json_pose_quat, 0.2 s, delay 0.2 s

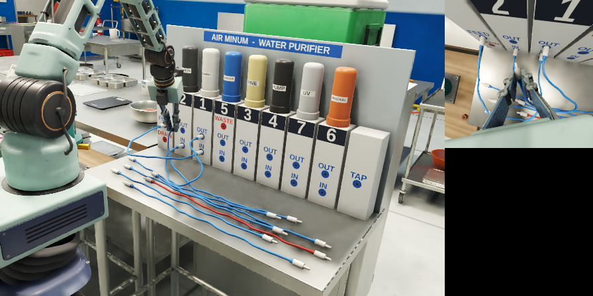R 591 191 158, 38 18 -91, 43 -90 0, 13. Base. Camera -316 -682 563, 76 55 -36, 60 -80 5
{"arm": {"position": [0.591, 0.191, 0.158], "rotation": [0.049, -0.952, -0.213, -0.212], "gripper": 0.013}, "base": [0.000, 0.000, 0.000]}

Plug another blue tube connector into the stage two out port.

{"arm": {"position": [0.610, 0.218, 0.170], "rotation": [0.013, -0.975, -0.062, -0.214], "gripper": 0.000}}
